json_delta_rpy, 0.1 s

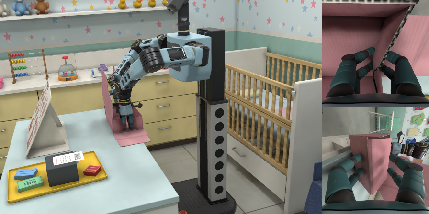R 394 -159 901, 0 94 -35, 0 35 94, 59, tips 18 -37 131, 19 37 131, -19 37 131, -19 -38 131. L 418 89 836, 0 0 -100, 0 100 0, 0, tips 20 8 129, 19 -7 129, -19 -6 128, -19 8 129. Base. Camera 701 1657 1481, -27 -91 -32, -95 31 -5

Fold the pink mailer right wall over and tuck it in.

{"right": {"position": {"x": 0.1, "y": 5.1, "z": -0.6}, "rotation": {"roll": -4.1, "pitch": -0.1, "yaw": 0.0}, "grip": 0.52}}
